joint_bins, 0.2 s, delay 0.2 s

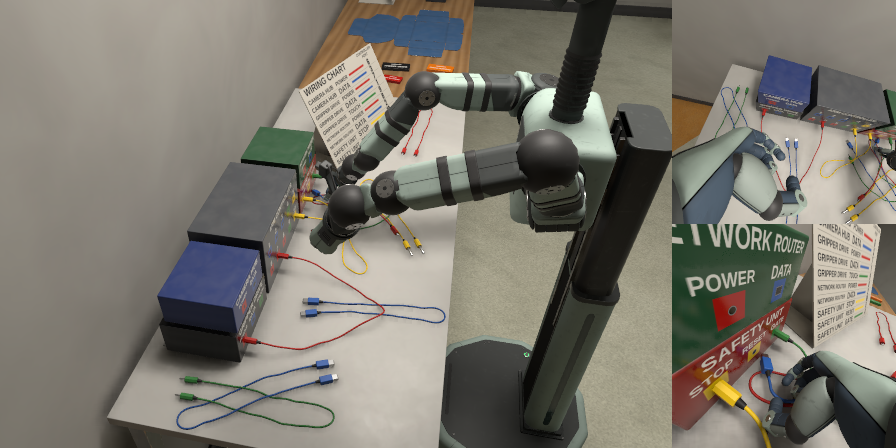R joints 102 -14 7 72 37 -8 101, 620 -185 829, 46 18 -87, 5 -98 -17, 10, tips 14 23 90, 15 56 92, 5 37 62, -8 33 55. L joints 168 40 -8 98 5 -53 31, 477 314 1151, -11 -84 -52, -64 -35 69, 14, tips 14 -21 90, 14 -58 91, 5 -36 62, -8 -33 55. Torso joints 763. Base. Camera 293 1127 1867, 17 -74 -65, -98 -21 -1

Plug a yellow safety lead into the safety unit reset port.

117 129 133 111 140 122 123 32 128 128 128 128 128 128 128 128 128 128 128 128 128 128 128 129 128 130 128 44 128 128 128 128 128 128 128 128 128 128 128 128 130 128 128 128
